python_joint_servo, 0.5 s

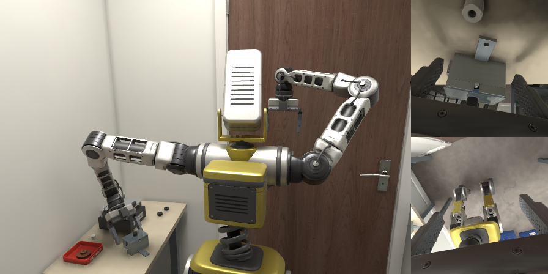R joints 148 32 -106 102 -40 98 -115, 322 -113 465, 0 0 -100, 0 -100 0, 110. L joints 48 110 -106 98 -52 62 26, 80 475 40, -24 -52 -82, 90 -43 0, 99. Torso joints 446. Base. Camera -868 -159 707, 93 29 -23, 29 -96 -2
right.servo_j([2.586, 0.567, -1.857, 1.773, -0.695, 1.709, -1.999])
right.gripper.move(0.110)
left.servo_j([0.840, 1.913, -1.854, 1.712, -0.900, 1.090, 0.451])
left.gripper.move(0.099)
torso.move(0.446)
base.move(0.000, 0.000, 0.000)

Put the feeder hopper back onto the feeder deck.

left.servo_j([0.825, 1.874, -1.906, 1.724, -0.890, 1.006, 0.445])
